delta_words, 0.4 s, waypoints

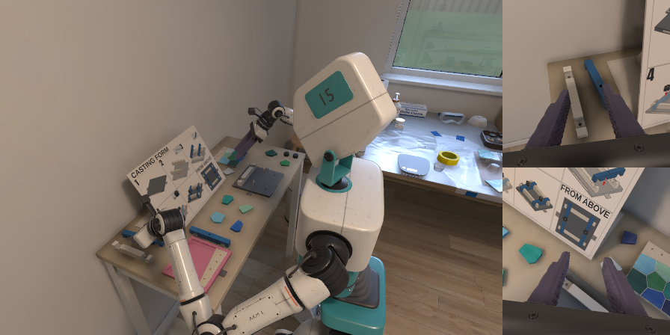R -62 682 1108, -63 77 -5, -9 0 100, 50. L -372 726 668, -59 67 46, 53 -11 84, 50. Base. Camera 844, 0 57 82, 100 0 0

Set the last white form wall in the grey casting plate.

R down 1 tipaway 0 L left 45 down 57 tipnear 8 ccw 9 tipright 1
